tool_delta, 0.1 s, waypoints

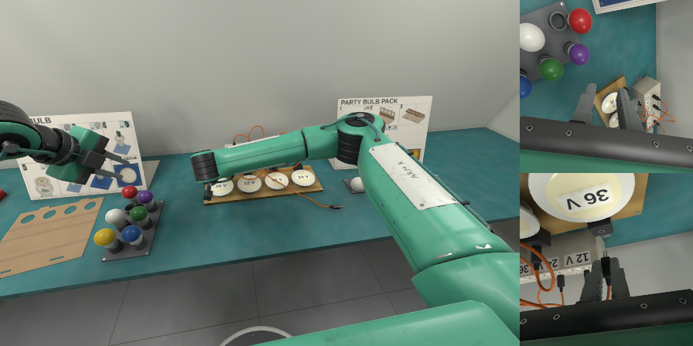R -151 444 530, -7 61 79, -100 -1 -8, 11. L -364 321 365, 16 84 52, 31 -55 78, 28. Base. Camera 539, 0 68 74, 100 0 0

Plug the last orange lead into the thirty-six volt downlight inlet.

R499500500500500500489 L500500500 B500500500
